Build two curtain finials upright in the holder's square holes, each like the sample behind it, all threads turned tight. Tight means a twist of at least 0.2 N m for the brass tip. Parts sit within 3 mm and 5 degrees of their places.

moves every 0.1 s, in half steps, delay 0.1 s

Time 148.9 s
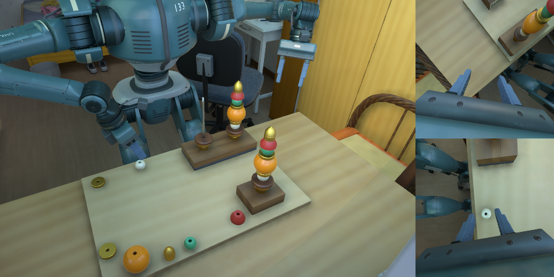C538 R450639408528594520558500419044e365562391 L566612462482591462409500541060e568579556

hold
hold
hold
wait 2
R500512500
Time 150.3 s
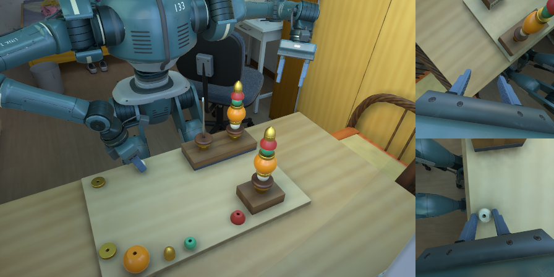C538 R450651407528594520558500419031e367567389 L566612462482591462409500541060e568579556

hold
hold
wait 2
R500484500
R503462502
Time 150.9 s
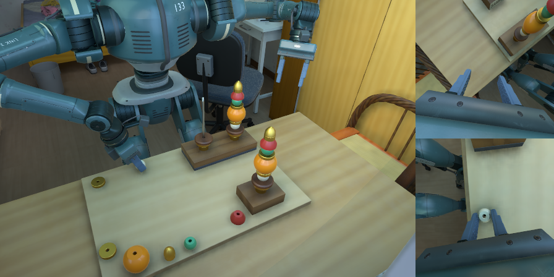C538 R450651407528594520558500419028e367567389 L566612462482591462409500541060e568579556

R518434504500504500500
R536414511500510500500
R556406516500516500500e539454482
R569406522500518500500e563446475
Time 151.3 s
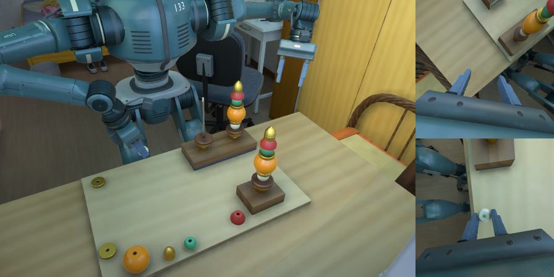C538 R455636409529594519554500416028e368562389 L566612462482591462409500541060e568579556

R577410524500520500500e573444475
R581414525500520500500e579440479
R584416524501520498500
R584416524501520498500
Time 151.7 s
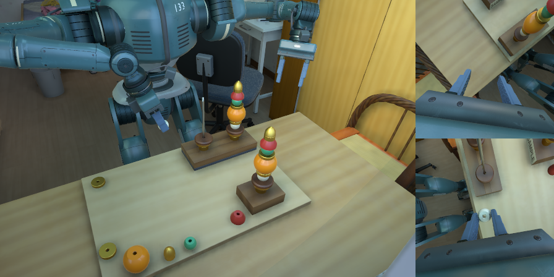C538 R472617414531594514542500409028e383550384 L566612462482591462409500541060e568579556

R579420524501518498500
R570426520500516500500
R553442514500512500500
R534462510501506498500
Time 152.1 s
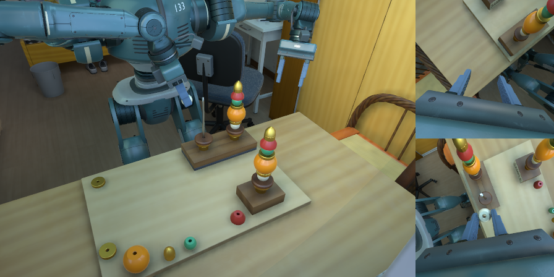C538 R488600418532594510529500404028e400539384 L566612462482591462409500541060e568579556

R517480503
R504494500
hold
hold
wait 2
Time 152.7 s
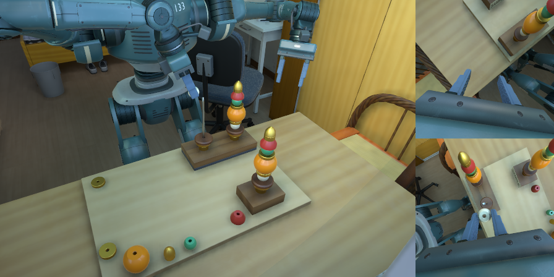C538 R491597419533594510528500404028e404536385 L566612462482591462409500541060e568579556

R500500500500502500500
hold
hold
R517502503
R531502507e537492504
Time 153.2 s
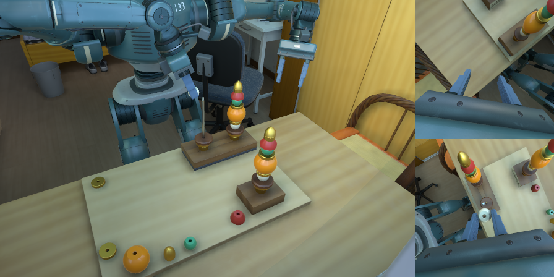C538 R491597419533594510527500404028e404536385 L566612462482591462409500541060e568579556

R532502509e535490505
R522502507
R511508502
R503516499
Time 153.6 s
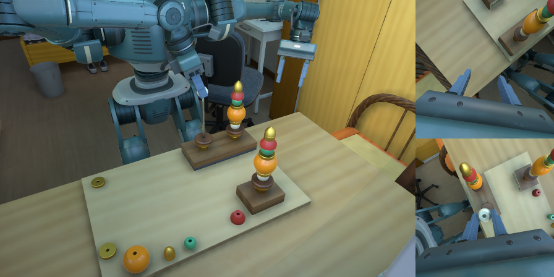C538 R497597421533594510527500404028e411535385 L566612462482591462409500541060e568579556

R500530500
R500544500
R500560500
R500576500
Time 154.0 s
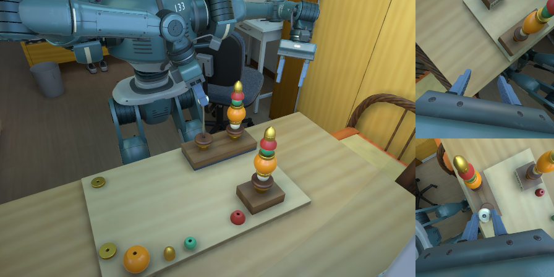C538 R497605420533594510527500404028e412537384 L566612462482591462409500541060e568579556

R500584500
R501584498e524536492
R501578498e523534493
R500570500e519534493
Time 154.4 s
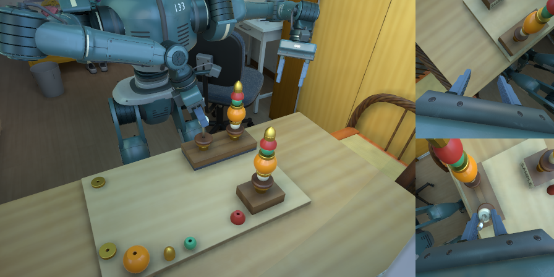C538 R497623420533594510527501404028e416545382 L566612462482591462409500541060e568579556

R498552499e512526496
R498534499
R500516500
hold
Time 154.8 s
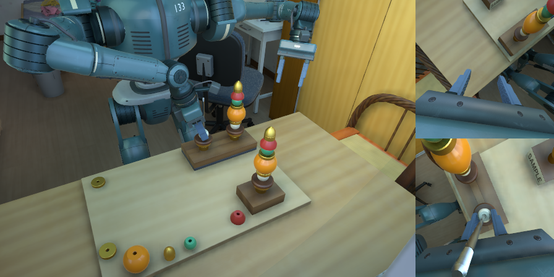C538 R497633421533594510527501404028e419550381 L566612462482591462409500541060e568579556

hold
R500500500500500500510
hold
hold
hold
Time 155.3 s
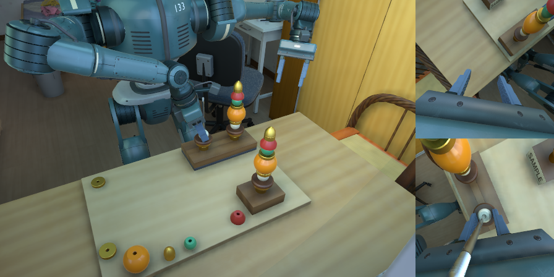C538 R497633421533594510527501404039e420551381 L566612462482591462409500541060e568579556

R500496500
R494484499
R486468496
R472460492
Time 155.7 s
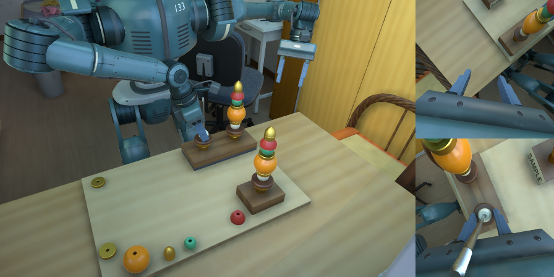C538 R497631420533594510527501404038e419550381 L566612462482591462409500541060e568579556

R459460486500498500514
R443470481500496500500
R430482475500492500500
R408496473499488502500e393502509
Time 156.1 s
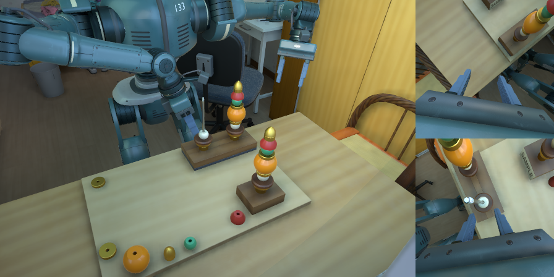C538 R488624418533594510528500404047e407546381 L566612462482591462409500541060e568579556

R392508473499484502500e375512519
R383522472500484500500e362526532
R384530470502484501500
R389534463501484503500
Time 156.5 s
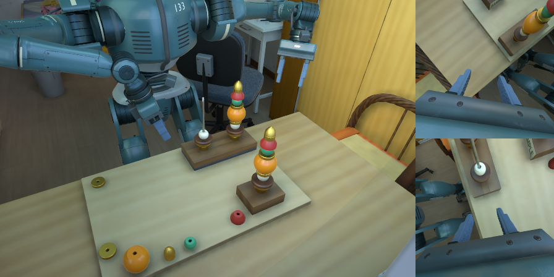C538 R467625412532594513538500408052e381549385 L566612462482591462409500541060e568579556

R393536456499484502500
R396536451499484502500
R398534448501484503500
R404532447501484503500
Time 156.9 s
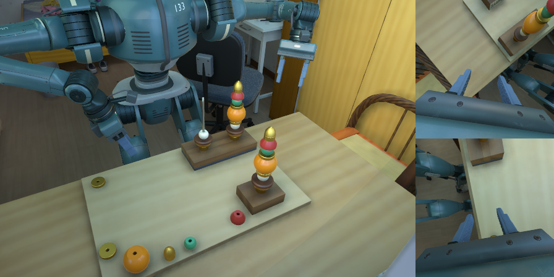C538 R444632403531594517549500413052e355560398 L566612462482591461409500541060e568579556

R412528448499486502500
R432524458499488502500
R457516471499492502500
R479508485
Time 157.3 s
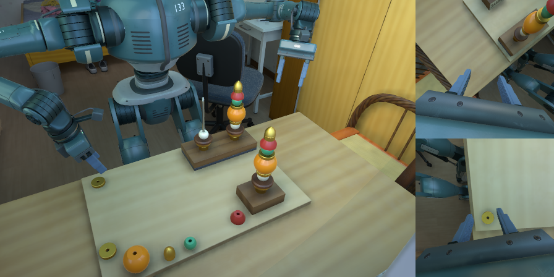C538 R426638393529594520557500418052e344566411 L565612462482591461409500541060e568579556

hold
hold
hold
hold
hold
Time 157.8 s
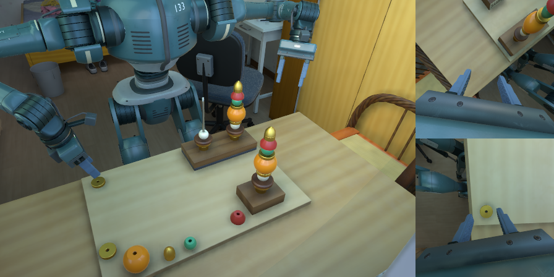C538 R423639391528594520558500419052e343567412 L566612462482591462409500541060e568579556

hold
R500514500
R500528500
R501544498
R503552499
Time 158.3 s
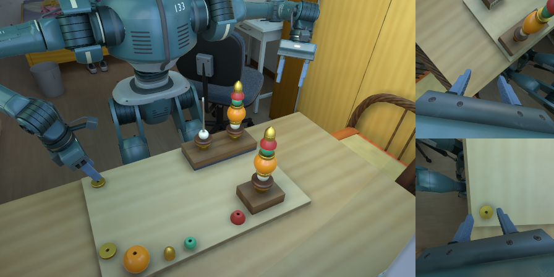C538 R423643391528594520558500419052e343567411 L566612462482591462409500541060e568579556

R502546501
R500532500500500500474e507510493 Le499500502
R498518499
R500508500
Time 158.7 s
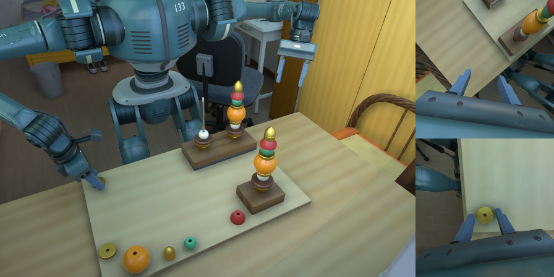C538 R423651391528594520558500419043e346568408 L566612462482591462409500541060e568579556

hold
hold
R501484498
R504464500
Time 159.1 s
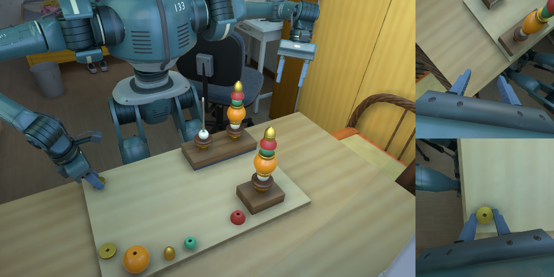C538 R423652391527594520559500419037e346568407 L566612462482591462409500541060e568579556

R521440508500504500500
R540424518500506500500
R561418527500510500500
R578422534500512500500
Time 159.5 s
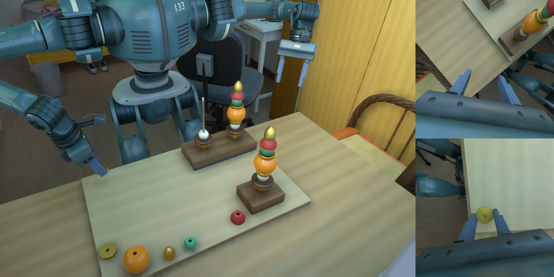C538 R430638393528594519556500417037e345567408 L566612462482591462409500541060e568579556

R587430538501514498500
R592436538501514498500e565458442
R593440540501514498500e576452439
R595442541500514500500e587452441
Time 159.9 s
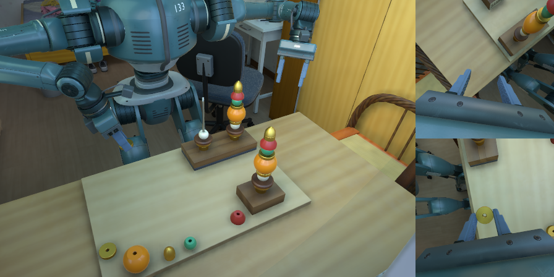C538 R448623401530594516547500412037e356561398 L566612462482591462409500541060e568579556

R597444542501516498500e597452447
R596444539501516498500e602448458
R596442539501514498500e607446468
R596442539501514498500e607446480
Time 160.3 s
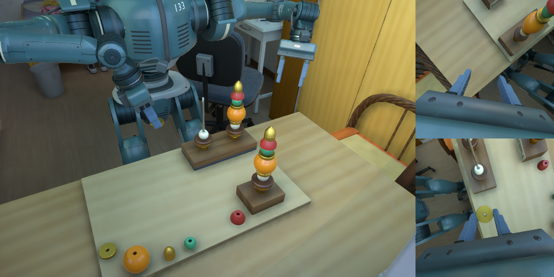C538 R468611410531594513537500407037e376550386 L566612462482591462409500541060e568579556

R589444539501514498500
R579448533500512500500
R558460524500508500500
R537472516
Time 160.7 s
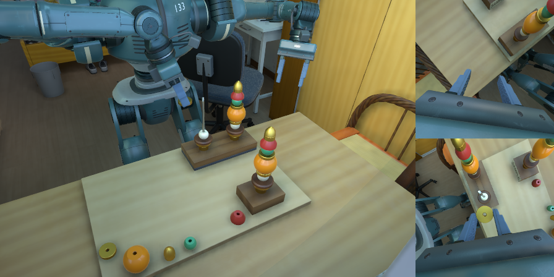C538 R487600417532594510529500404037e398539384 L566612462482591462409500541060e568579556

R517486506499502497500
hold
R500500500
hold
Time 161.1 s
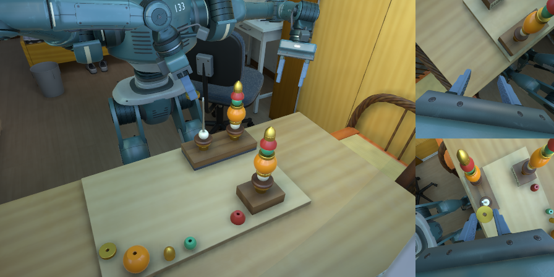C538 R490597419533594509527500404037e403536384 L566612462482591462409500541060e568579556

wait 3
R518502504
R534502510
R536502511
R524502508
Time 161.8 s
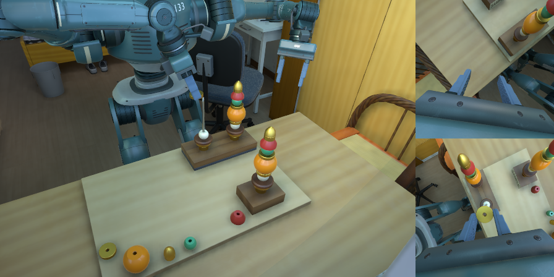C538 R493597420533594509527500404037e407536384 L566612462482591462409500541060e568579556

R512508503
R504516500
R500532500
R500550500e510514495
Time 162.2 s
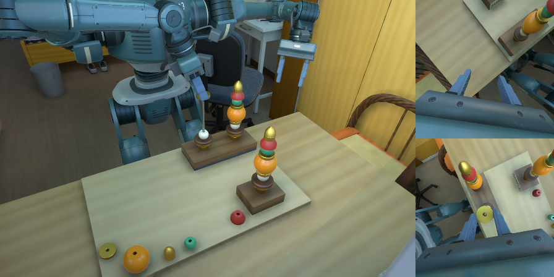C538 R497599421533594509527500404037e411537384 L566612462482591462409500541060e568579556

R501570498e514522492
R501584498e518532490
R498588499e521538489
R498582499
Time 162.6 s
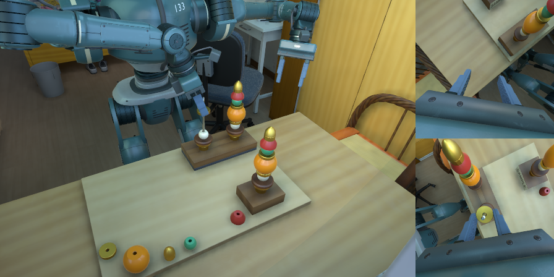C538 R497613421533594509527500404037e414542383 L566612462482591462409500541060e568579556

R500562500
R500540500
R500518500
hold
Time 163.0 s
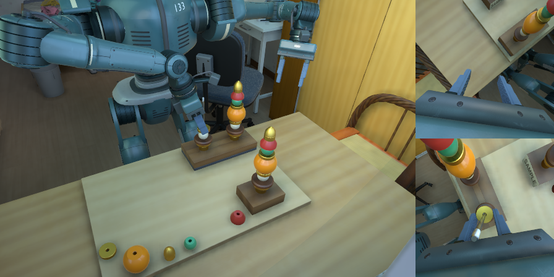C538 R497627421533594509527500404037e418548381 L566612462482591462409500541060e568579556

hold
R500502500499500502511
hold
hold
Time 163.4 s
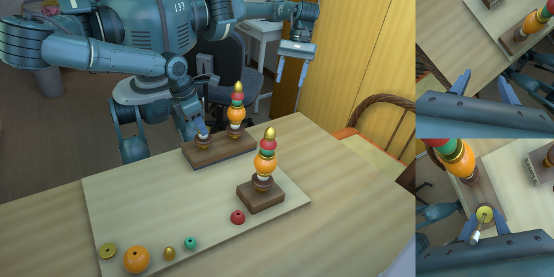C538 R497627421533594509528500404037e418549381 L566612462482591462409500541060e568579556

hold
R493490496
R484476495
R474468493
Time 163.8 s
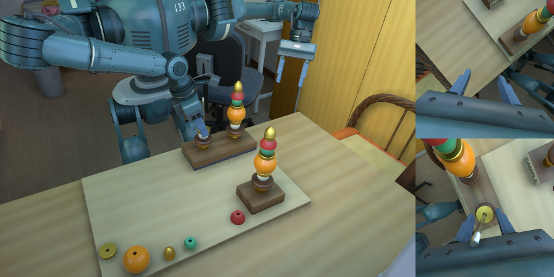C538 R496627420533594509527500404048e417548381 L566612462482591462409500541060e568579556

R468468491501502498500
R465480476500506500500
R469498455500512500500
R468514430500520500522e443508500
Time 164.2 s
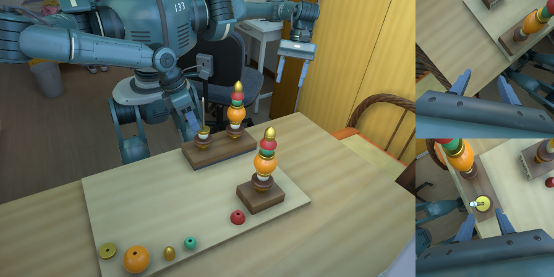C538 R490621418533594508525499403048e408546381 L566612462482591462409500541060e568579556

R461526407500528500500e435514502
R457532391500532500500e432522502
R457534384500534500500e439526504
R458530382500534500500e449524506
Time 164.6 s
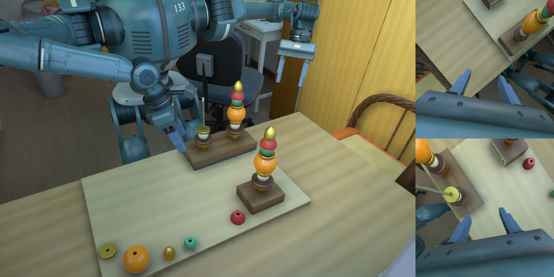C538 R482626399535594502507500400067e395549381 L566612462482591461409500541060e568579556

R461524381500534500500e458520507
R466514377500534500500e471514505
R473504374500534500500
R474504375499534502500
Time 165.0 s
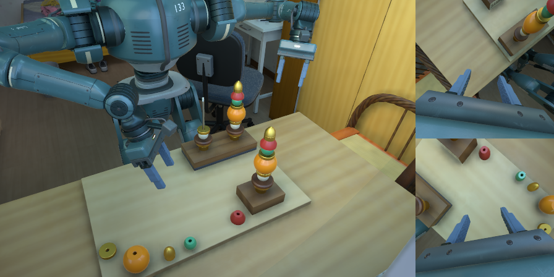C538 R474631373534594494482500402070e385553382 L566612462482591462409500541060e568579556

R470512378499536502500
R468518381500534500500
R469522388500532500500
R473522408498526499500
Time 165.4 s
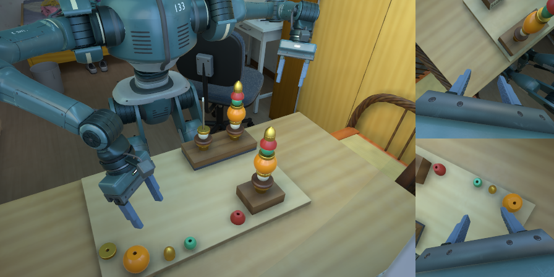C538 R468634347531594486457501410070e385557382 L566612462482591462409500541060e568579556

R479518435498520499500
R487512464498512499500
R495504485
hold
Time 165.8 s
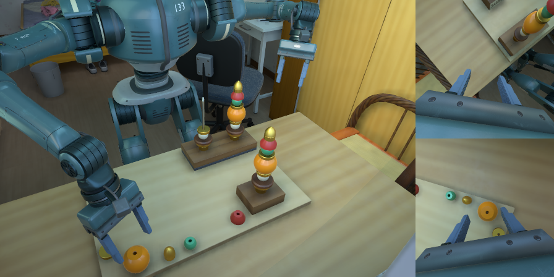C538 R463637332529594481444501417070e388561381 L566612462482591462409500541060e568579556

hold
R502500501
hold
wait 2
R500512500
